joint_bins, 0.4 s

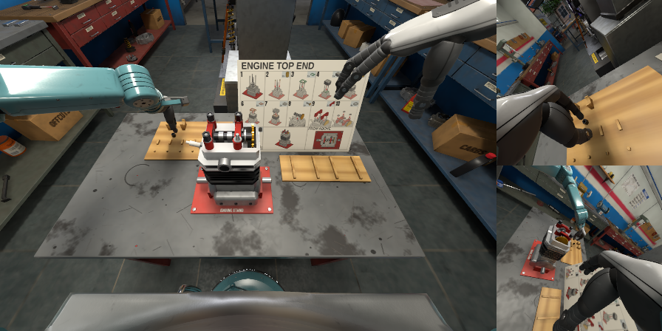R joints 123 67 -79 117 115 -76 -4, 431 -216 329, 0 0 -100, 50 87 0, 96, tips 16 -12 123, 21 105 124, 4 106 126. L joints 113 43 -114 97 57 -64 85, 624 257 105, 0 -1 -100, -94 -33 0, 11, tips 15 -28 124, 15 -66 125, 6 -43 74. Torso joints 213. Base. Head 0 55. Camera 181 0 495, 57 0 -82, 0 -100 0

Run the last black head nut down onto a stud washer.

128 128 128 128 128 128 128 254 128 128 128 128 128 128 128 128 128 104 109 131 75 127 123 154 31 128 128 128 128 128 128 128 128 128 128 128 128 128 128 128
